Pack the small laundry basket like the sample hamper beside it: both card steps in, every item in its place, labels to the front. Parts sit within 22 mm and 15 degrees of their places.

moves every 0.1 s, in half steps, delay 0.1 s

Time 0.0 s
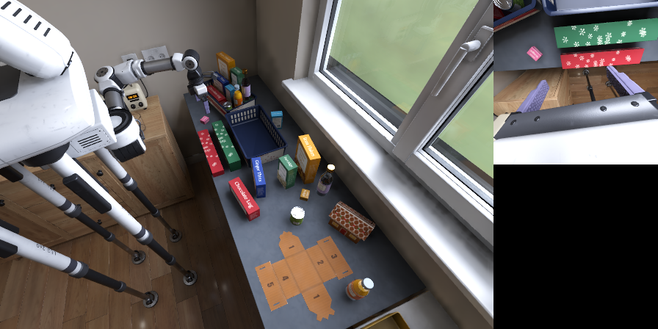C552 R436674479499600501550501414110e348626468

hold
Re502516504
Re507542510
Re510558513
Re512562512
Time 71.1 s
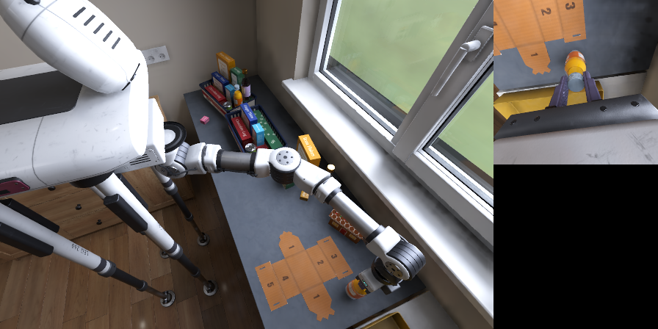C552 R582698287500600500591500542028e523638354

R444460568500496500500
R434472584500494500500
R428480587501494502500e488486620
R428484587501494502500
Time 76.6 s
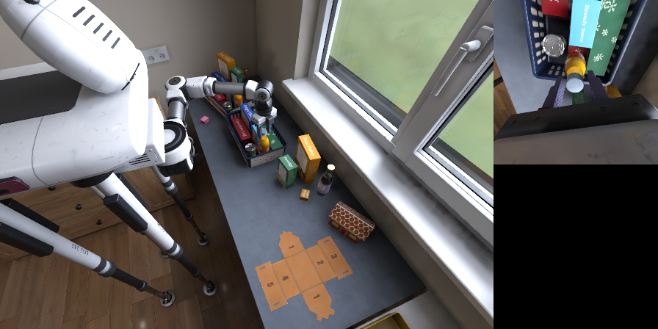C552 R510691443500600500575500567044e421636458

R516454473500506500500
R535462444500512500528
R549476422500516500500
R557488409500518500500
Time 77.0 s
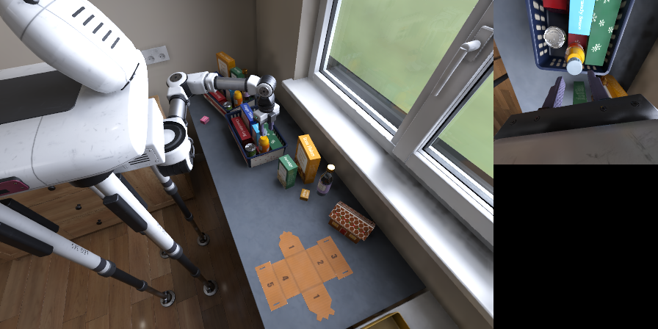C552 R514683437500600500577500563044e426631458

R559494404500520500500
R559494404500522500500
R558494407500522500500
R555498410500520500500
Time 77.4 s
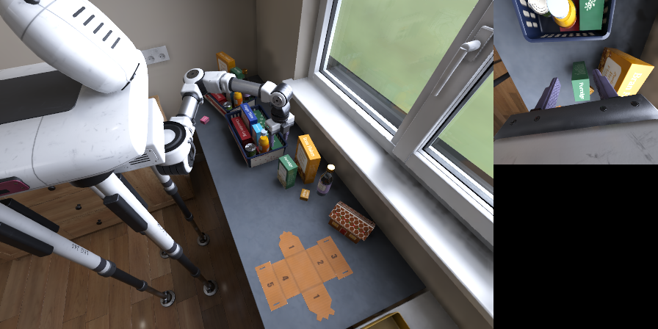C552 R526681418500600500586500551069e445628457

R542514434499514498500
R524530462499508498500
R508524485
R502510495
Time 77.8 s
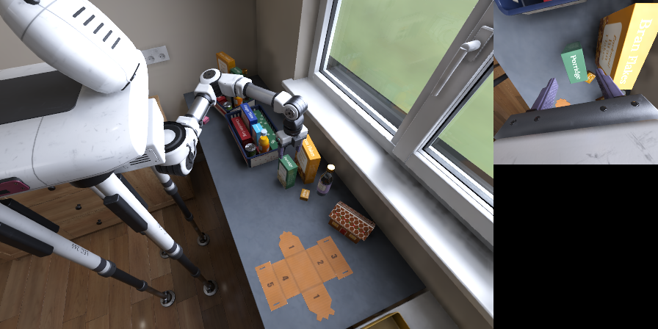C552 R535683403500600500591500542072e460628454

hold
hold
R498524505500498500500
R498550505500496500500
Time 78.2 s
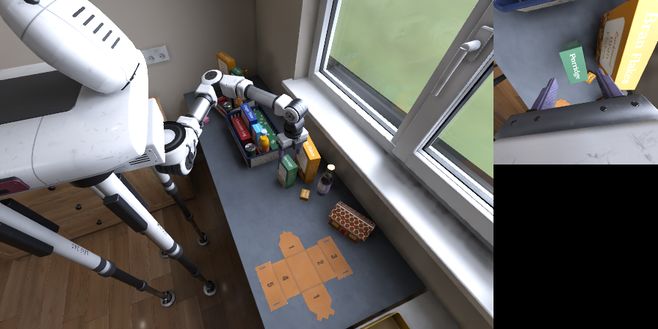C552 R535685403500600500591500542072e461629454

R498568505e498540505
R499572503500498500485
R498562501
R500544500
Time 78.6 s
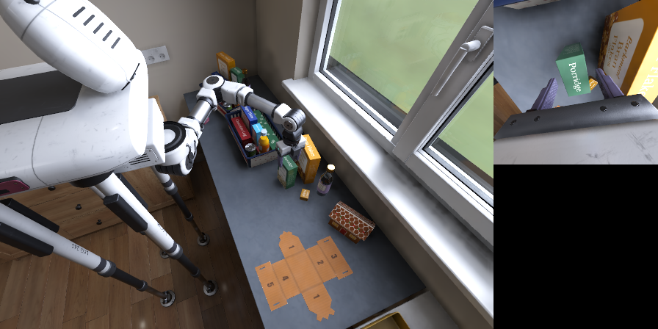C552 R535697404500600500590500544072e461636454

R500524500
hold
hold
R500498500500500500488
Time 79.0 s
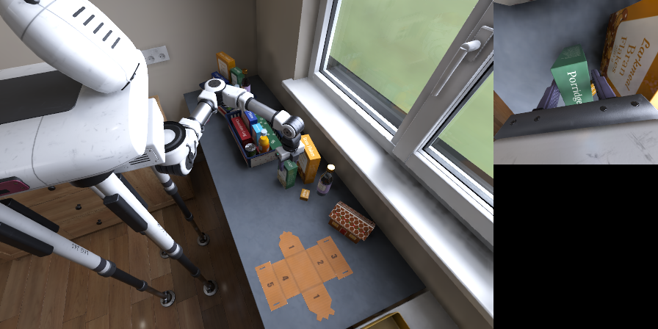C552 R535704403500600500590500544057e461639455

hold
hold
hold
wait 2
R500474500500500500494
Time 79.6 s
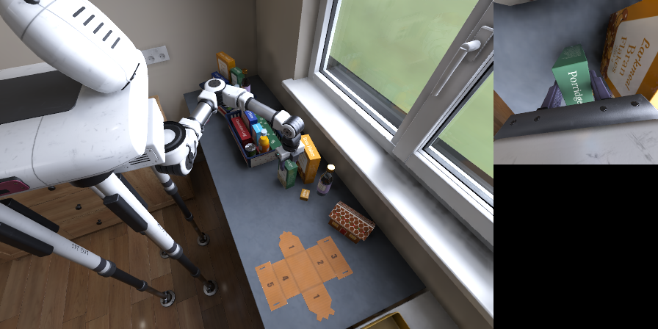C552 R535703403500600500590500544047e461639455

R500446500
R499416503
R499396507
R495388518
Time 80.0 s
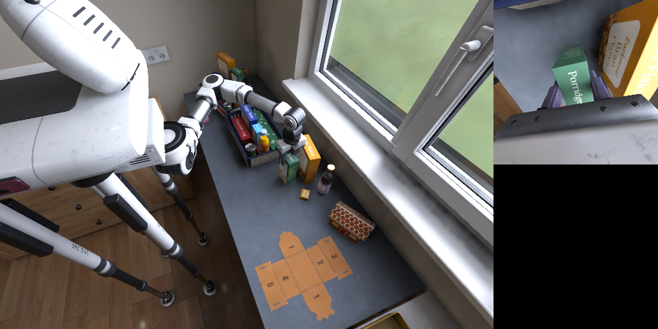C552 R535691404500600500590500544046e460634454

R491392528500502500500
R486402546
R482412561500502500500
R479424574500504500500
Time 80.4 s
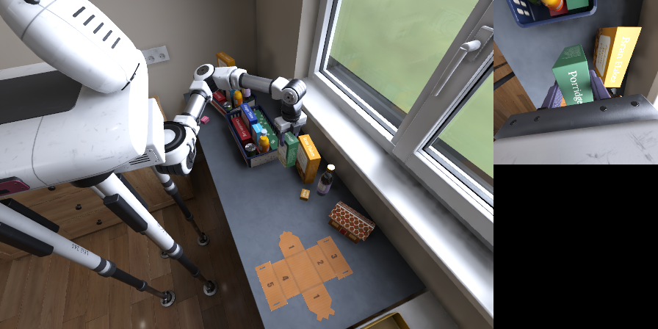C552 R532669412500600500590500543046e455623454

R477432582e446472503
R475442592500504500500e441458497
R474448594
R473452597502504499500
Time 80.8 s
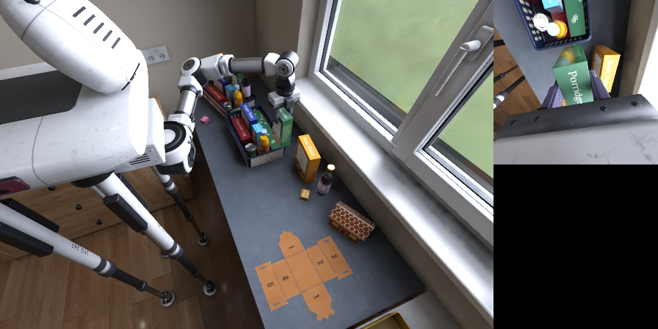C552 R527655430499600500592501540046e444616454

R473454597502504499504
R473456597
R473462597500504500500
R473486597e470488497
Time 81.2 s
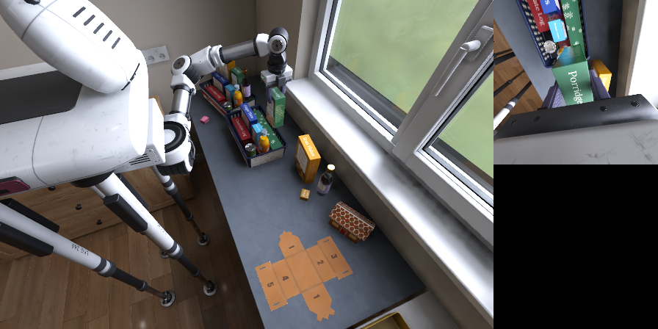C552 R521646450500600500592500538046e436614454

R474516594502504499500e467488496
R479554572e470512503
R485582544
R494582520
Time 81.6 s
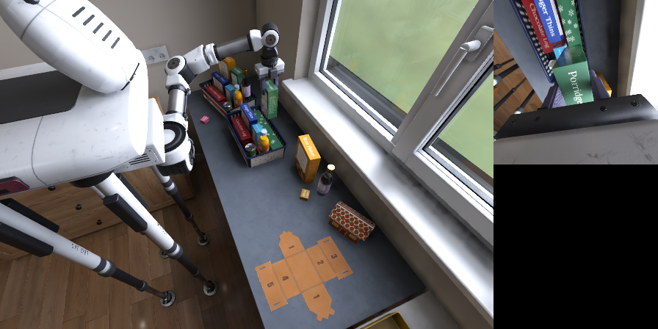C552 R516653468500600500593500536046e430614454

R500560504
R499530498
R499508498
hold
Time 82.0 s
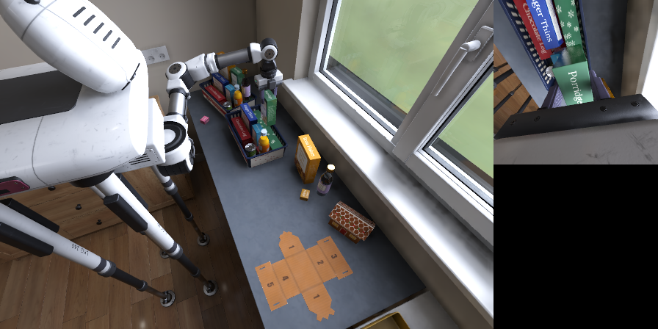C552 R516664469500600500593500536046e428621456

hold
R504520498
R505542497
R504562498
R502568499
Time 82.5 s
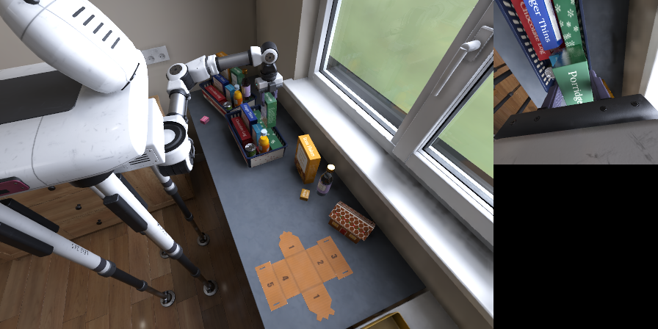C552 R516668469500600500593500536046e428623457

R500564500
R498552501
R500536500
R500526500500500500515
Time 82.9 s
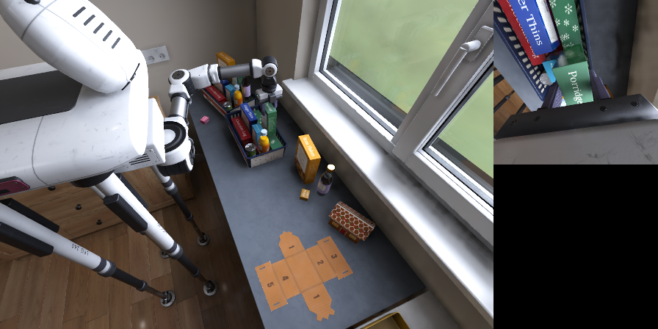C552 R516682469500600500593500536046e427629458

R500512500
hold
hold
hold
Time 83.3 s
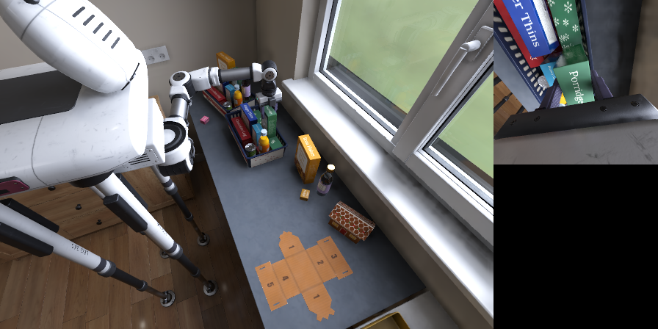C552 R516685469500600500593500536059e427631458

hold
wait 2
R500478500
R501456497
R504438494
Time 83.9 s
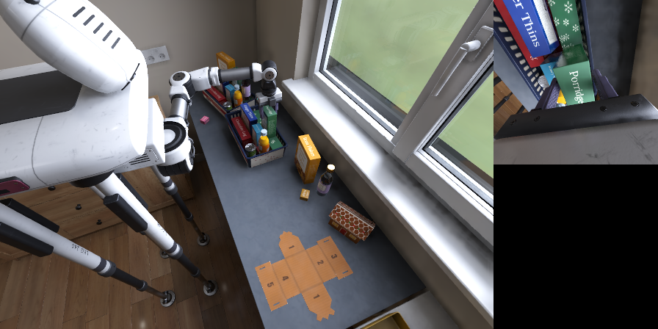C552 R516684469500600500593500536061e427630458

R510434489500500500511
R531446463500502500500
R553468435500506500500
R569490417500508500500
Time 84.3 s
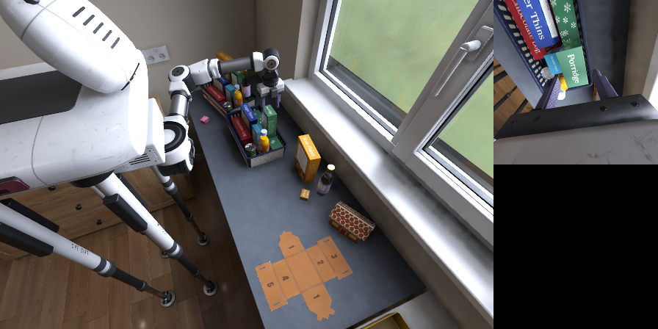C552 R519671465500600500594500535065e430624457

R572506413500508500500
R571514411500508500500
R571514411500508500500
R571514411498508501500
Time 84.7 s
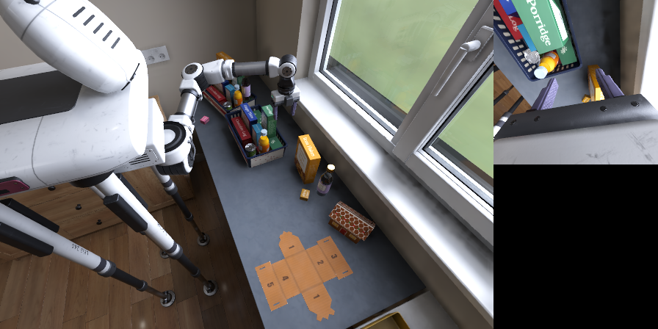C552 R534671447500600500595500530072e445622456

R572514413498508501500
R570514414499508498500
R569512417499508498500
R555510430500506500500
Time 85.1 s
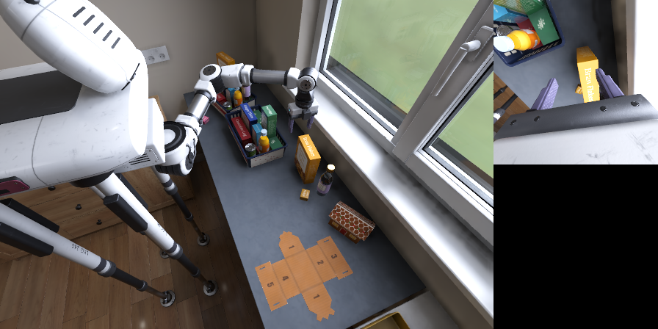C552 R549674429500600500597500524072e463623452

R542508449500504500500
R522504472
hold
hold
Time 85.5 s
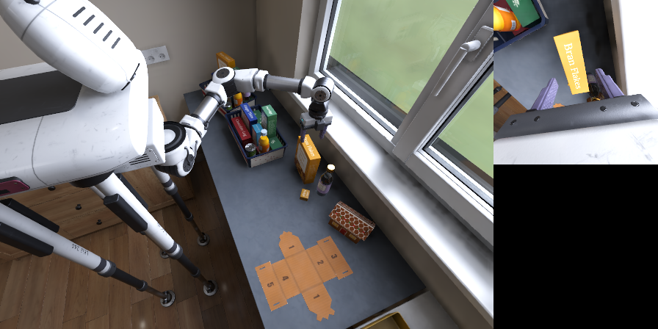C552 R559676417499600500598501521072e474623447

hold
R498524501
R496550502500502500500
R496568502
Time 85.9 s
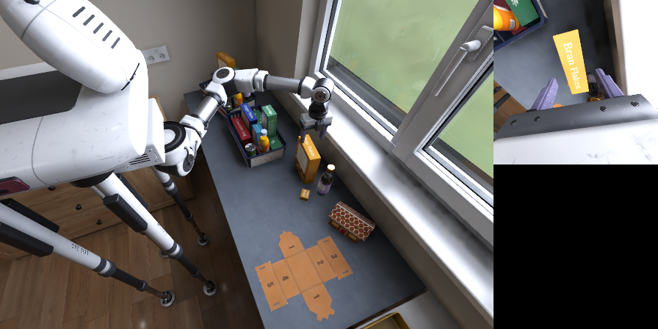C552 R559677417500600500598500521072e474624447

R498572501500500500485
R500562500
R500544500
R500522500
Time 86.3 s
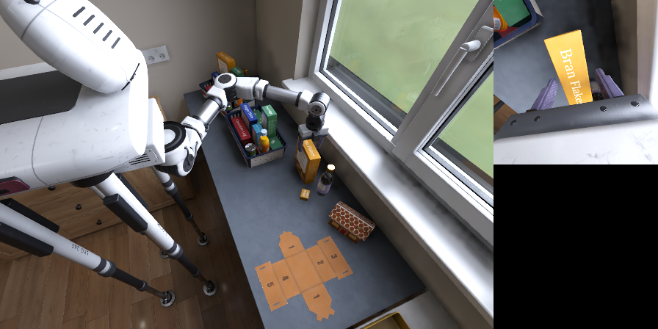C552 R558692417500600500598500520072e474631449

hold
hold
R500500500500500500488
hold
